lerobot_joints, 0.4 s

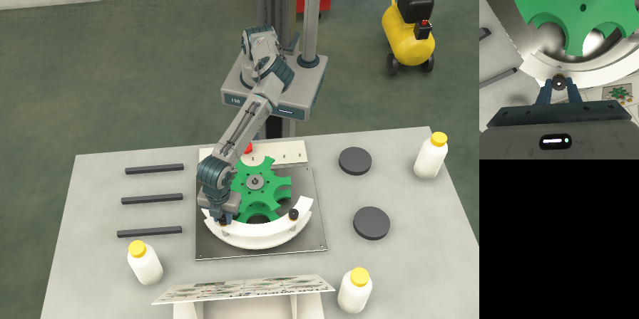R joints -31 63 -54 55 48 80 163, 724 107 126, 0 0 -100, -8 100 0, 28. Torso joints 550. Base. Camera 1306 450 1259, -56 -26 -79, -34 94 -7
{"j1.pos": -30.5, "j2.pos": 63.0, "j3.pos": -54.4, "j4.pos": 55.0, "j5.pos": 47.5, "j6.pos": 80.5, "j7.pos": 163.2, "grip.pos": 26, "t1.pos": 550.5, "forward.pos": 0.0, "left.pos": 0.0, "turn_left.pos": 0.0}

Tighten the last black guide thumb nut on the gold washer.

{"j1.pos": -30.6, "j2.pos": 63.0, "j3.pos": -54.5, "j4.pos": 55.1, "j5.pos": 47.6, "j6.pos": 80.5, "j7.pos": 164.0, "grip.pos": 40, "t1.pos": 550.5, "forward.pos": 0.0, "left.pos": 0.0, "turn_left.pos": 0.0}
